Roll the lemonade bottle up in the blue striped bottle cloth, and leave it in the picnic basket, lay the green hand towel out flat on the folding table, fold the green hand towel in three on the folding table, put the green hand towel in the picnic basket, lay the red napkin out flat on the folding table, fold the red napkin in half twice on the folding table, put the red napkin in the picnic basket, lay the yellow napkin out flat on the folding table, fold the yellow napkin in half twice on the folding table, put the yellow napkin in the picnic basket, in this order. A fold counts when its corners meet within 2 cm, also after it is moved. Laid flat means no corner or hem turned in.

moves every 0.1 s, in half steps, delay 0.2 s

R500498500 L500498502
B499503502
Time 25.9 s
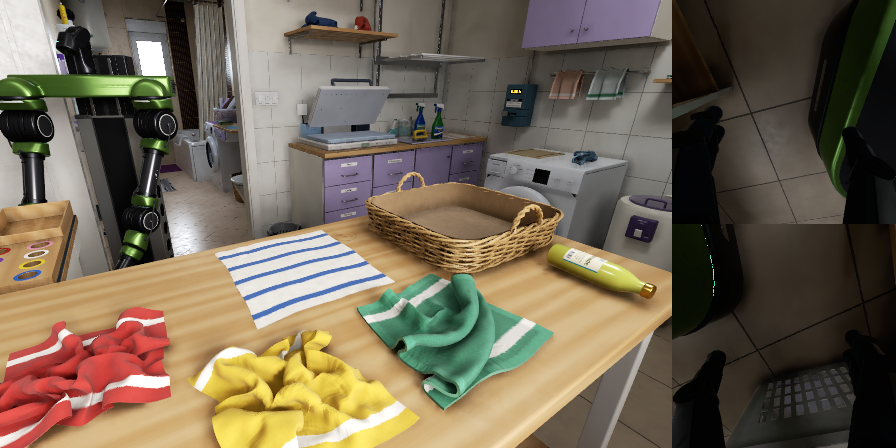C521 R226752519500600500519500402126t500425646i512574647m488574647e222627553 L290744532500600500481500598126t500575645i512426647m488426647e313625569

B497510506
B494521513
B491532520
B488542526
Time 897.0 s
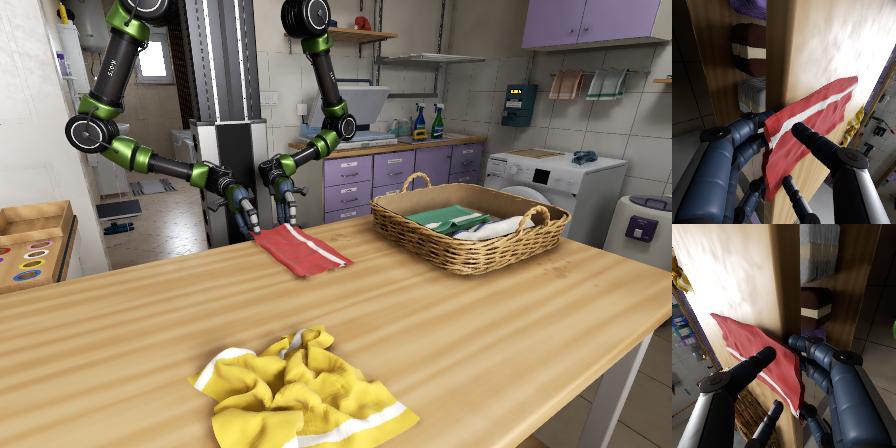C521 R448598473549570448463571560012t500484646i512513647m488512647e339533493 L470598487526570433537429440014t500516646i512484647m488486647e506539591

R497504507t500505500i500493499m500493499 L497504507t500495500i500505500m500506500
R497504505t500505500i500494500m500494500 L497504505t500495500i500505500m500506500
Rt500506500i500495500m500495500 L497504505t500495500i500505500m500506500
Rt500507499i500495499 Lt500494500i500506500m500506499
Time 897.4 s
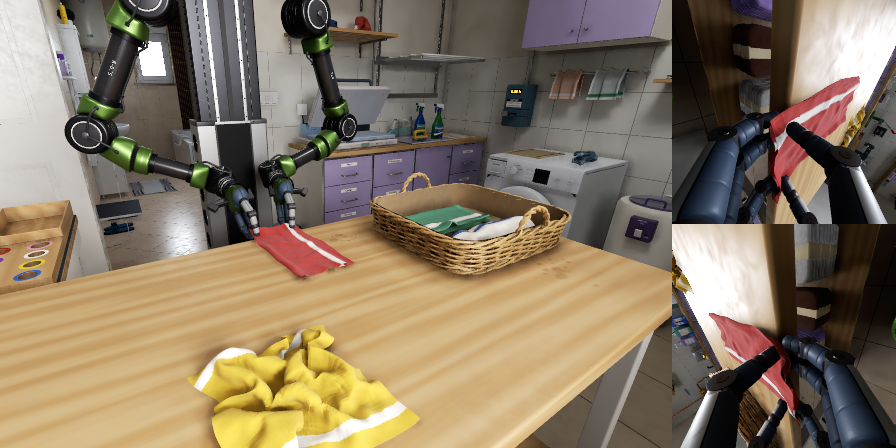C521 R447599474549570448463571560000t500489646i512506647m488505647e340533491 L470598488526570433537429440002t500510646i512489647m488493647e507539590

R498500502t500506498m500495498 Lt500493499i500506499
Rt500512494i500490495m500489495 Lt500497498i500507499m500505498
Rt500517491i500486493m500485492 Lt500493497i500505498m500507497
Rt500518491i500484493m500484492 Lt500487494i500509496m500511495
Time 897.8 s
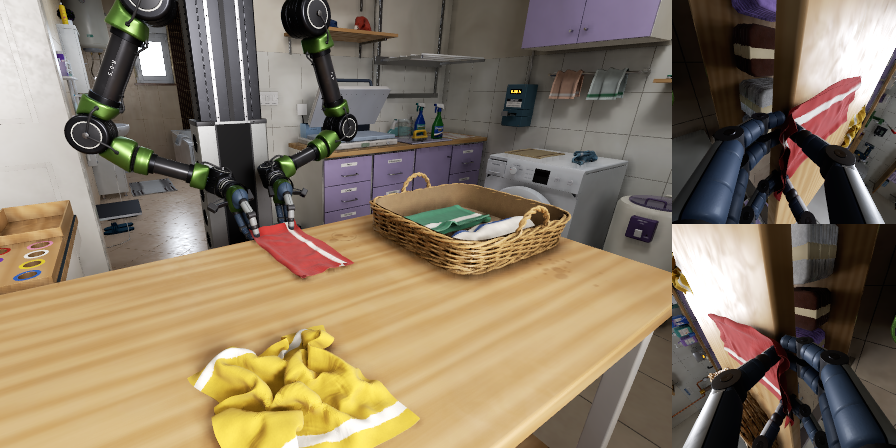C521 R447599474549570448463571560000t500490647i512505648m488505649e340533491 L470599488526570433537429440000t500509647i512493648m488495649e507539590

Ri500485493 Lt500481491i500512494m500515493
Lt500480490i500513493m500517492
hold
Lm500516492
Li500513494
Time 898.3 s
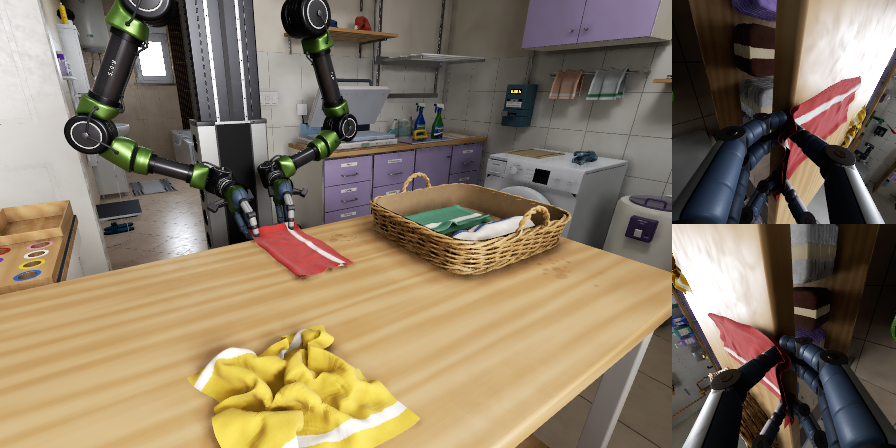C521 R447599474549570448463571560000t500491646i512504648m488504648e340533491 L470599488525570433537429440000t500508647i512495647m488496648e507539590

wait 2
R504486497502500502500 L504484497502500502500
R507470493505500503500 L507470493505500503500
R508458488509500507500 L510458488509500505500
R510454484512500508500 L512454488512498508500
R512454484516500510500 L512452486516498510500
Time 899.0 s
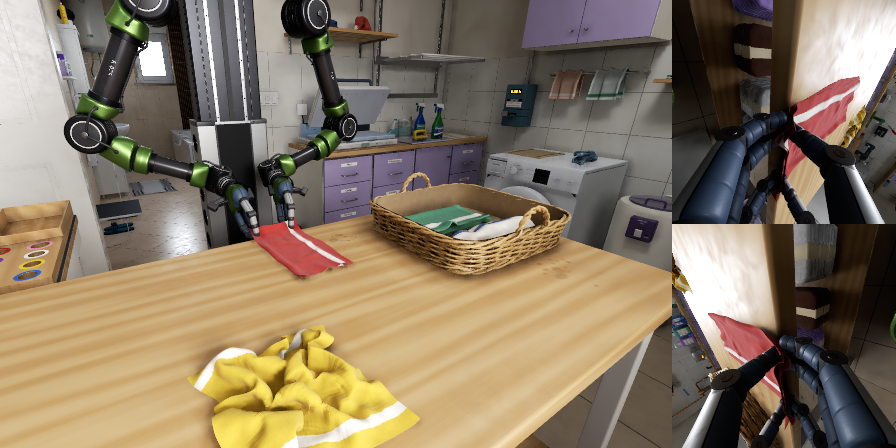C521 R447598474549571449462570561000t500492646i512504648m488504648e339533492 L470597488525571434538430439000t500507646i512494647m488496648e507538591

R513454482516498510500 L513452484516498512500
R513454480518498511500 L515452481518498511500
R515452479518498511500 L515454481518500511500
R515452479518500511500 L515454481518500511500
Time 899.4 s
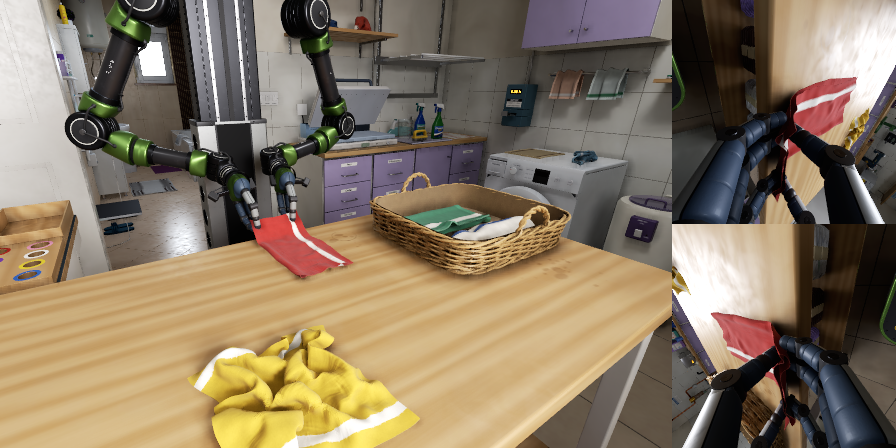C521 R449591472545577455459563566000t500492646i512504648m488504648e335532500 L472590485522577440541437434000t500507646i512494647m488496648e505538595

R516452477518500511500 L517454479518500511500
R516454477518498511500 L519452479518498511500
R518454475518498511500 L518454477518498511500
R520456474520498511500 L518456477518498513500
